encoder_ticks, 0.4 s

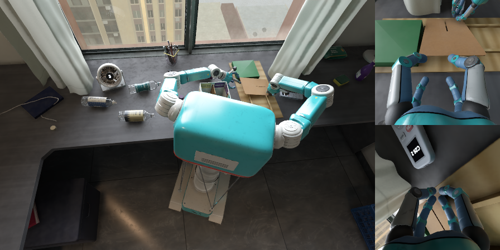R joints 83 51 -101 86 64 -56 -47, 592 -296 788, 41 -17 -90, -33 89 -32, 10, tips 0 -13 123, 13 0 123, 0 11 122, -13 0 123. L joints 59 26 -61 74 -98 32 -70, 573 -33 818, 32 -76 -56, -50 -64 59, 58, tips 0 36 123, 35 0 123, 0 -36 123, -36 0 123. Torso joints 396. Base. Camera -488 64 1930, 49 10 -87, 27 -96 4
2988,2629,903,3025,2773,1416,1514,10,0,-13,123,13,0,123,0,11,122,-13,0,123,2718,2345,1356,2887,937,2417,1249,58,0,36,123,35,0,123,0,-36,123,-36,0,123,396,0,0,2048

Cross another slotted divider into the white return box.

2987,2629,902,3026,2771,1416,1516,17,0,-12,123,13,0,123,0,18,125,-13,0,122,2729,2323,1355,2859,940,2417,1243,46,0,29,123,30,0,123,0,-31,123,-31,0,123,396,0,0,2048
